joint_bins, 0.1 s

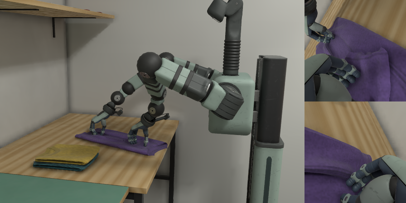R joints 116 -4 6 70 -9 -11 -17, 660 -91 13, 1 0 -100, 90 44 1, 13, tips 12 26 104, 17 51 105, 3 52 105, -11 47 102. L joints 118 11 56 122 46 27 -11, 431 -4 17, 0 0 -100, -90 44 0, 45, tips 13 -10 105, 17 -68 106, 3 -68 105, -11 -69 102. Torso joints 595. Base. Camera 109 1371 497, 19 -96 -20, -98 -20 2

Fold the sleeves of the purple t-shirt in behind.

128 127 128 129 126 129 125 41 128 128 128 128 128 128 128 128 128 128 128 128 129 126 128 131 132 131 138 143 128 128 128 128 128 128 128 128 128 128 128 128 128 128 128 128
